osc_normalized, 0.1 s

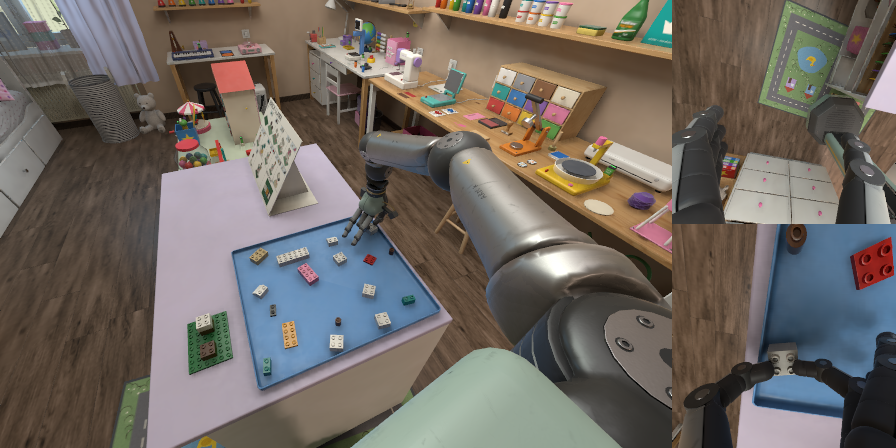R 630 -492 26, 0 0 -100, -13 99 0, 17, tips 0 -19 129, 23 98 133, 0 16 131, -23 97 134. L 422 556 331, 0 0 -100, 0 -100 0, 126, tips 0 76 145, 23 -74 147, 0 -74 147, -23 -74 147. Base. Head -32 43. Camera 126 -43 674, 62 -38 -69, -52 -85 0

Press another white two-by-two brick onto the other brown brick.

[-0.005, 0.003, 0.055, 0.000, 0.000, 0.000, 0.96, 0.000, 0.000, 0.000, 0.000, -0.016, 0.017, 0.000, 0.000, 0.000, 0.000, -0.019, 0.015, 0.000, 0.000, 0.000, 0.000, 0.000, 0.000, -1.00, 0.000, 0.000, 0.000, 0.000, 0.000, 0.000, 0.000, 0.000, 0.000, 0.000, 0.000, 0.000, 0.000, 0.000, 0.000, 0.000, 0.000]
